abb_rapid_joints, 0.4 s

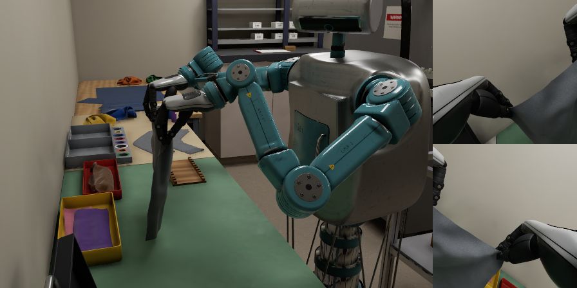R joints 82 38 -60 121 35 -87 71, 548 -113 304, 37 17 -92, 93 -1 37, 0, tips 15 43 125, 25 49 125, 4 48 126. L joints 62 18 -36 120 19 -100 48, 550 89 304, 37 -18 -91, -93 1 -38, 0, tips 12 -42 126, 21 -49 125, 4 -49 126. Torso joints 322. Base. Camera 701 1020 589, -27 -91 -31, -96 28 0
T_ROB_R: MoveAbsJ [81.5,37.9,-59.9,121.3,35.3,-87.5,71.0], vmax, fine, tool0;
T_ROB_R: g_MoveTo 0.0;
T_ROB_R: Set_thumb [14.7,42.6,125.2];
T_ROB_R: Set_index [24.7,49.1,125.3];
T_ROB_R: Set_middle [3.8,47.7,125.7];
T_ROB_L: MoveAbsJ [61.9,17.6,-35.7,119.6,18.6,-99.7,48.2], vmax, fine, tool0;
T_ROB_L: g_MoveTo 0.0;
T_ROB_L: Set_thumb [12.1,-41.6,125.6];
T_ROB_L: Set_index [21.3,-49.1,125.3];
T_ROB_L: Set_middle [4.3,-48.7,125.9];
Set_torso [321.6];
Set_base [0.0,0.0,0.0];

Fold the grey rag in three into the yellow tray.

T_ROB_R: MoveAbsJ [81.5,37.8,-59.9,121.4,35.3,-87.5,71.0], vmax, fine, tool0;
T_ROB_R: Set_thumb [17.2,64.3,116.0];
T_ROB_R: Set_index [19.6,35.9,119.8];
T_ROB_R: Set_middle [4.6,39.4,121.1];
T_ROB_L: MoveAbsJ [61.9,17.6,-35.6,119.7,18.6,-99.7,48.2], vmax, fine, tool0;
T_ROB_L: Set_thumb [17.8,-67.6,116.2];
T_ROB_L: Set_index [19.0,-35.6,119.0];
T_ROB_L: Set_middle [4.8,-40.5,121.9];
